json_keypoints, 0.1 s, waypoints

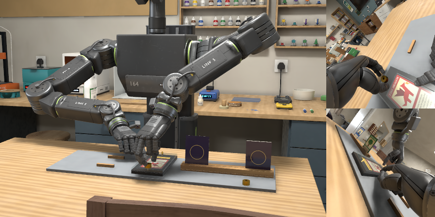R 459 84 5, 32 32 -89, 63 63 45, 0, tips 28 65 79, 24 92 102, 4 34 54, -8 32 50, -19 31 46. L 551 162 45, -2 1 -100, -92 38 2, 26, tips 13 -20 105, 20 -58 105, 5 -58 105, -9 -34 55, -18 -33 49. Base. Camera 1484 535 354, -93 -33 -17, -34 94 0
{"right": {"points": [421.1, 45.5, 111.8, 452.8, 77.9, 0.3, 465.5, 90.5, 9.3], "thumb": [27.7, 65.5, 79.5], "index": [24.2, 92.3, 102.0], "middle": [4.3, 34.0, 53.8], "ring": [-8.0, 31.9, 49.7], "little": [-18.6, 31.2, 46.0]}, "left": {"points": [553.3, 161.4, 165.3, 530.0, 171.0, 45.8, 572.2, 153.6, 44.9], "thumb": [13.0, -19.9, 104.7], "index": [20.4, -58.0, 104.8], "middle": [5.2, -58.3, 104.9], "ring": [-8.6, -33.8, 55.2], "little": [-18.2, -33.3, 49.4]}, "base": [0.0, 0.0, 0.000]}

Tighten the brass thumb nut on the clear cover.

{"right": {"points": [423.2, 47.5, 108.2, 453.3, 77.4, -4.6, 466.2, 90.1, 4.0], "thumb": [28.0, 67.0, 79.8], "index": [22.4, 78.1, 105.1], "middle": [4.3, 34.0, 53.7], "ring": [-8.2, 31.4, 50.4], "little": [-18.5, 31.2, 45.9]}, "left": {"points": [554.9, 163.2, 166.8, 532.7, 154.7, 46.9, 575.6, 172.2, 46.7], "thumb": [13.1, -20.0, 104.7], "little": [-17.5, -33.3, 48.9]}, "base": [-0.1, 0.0, 0.000]}
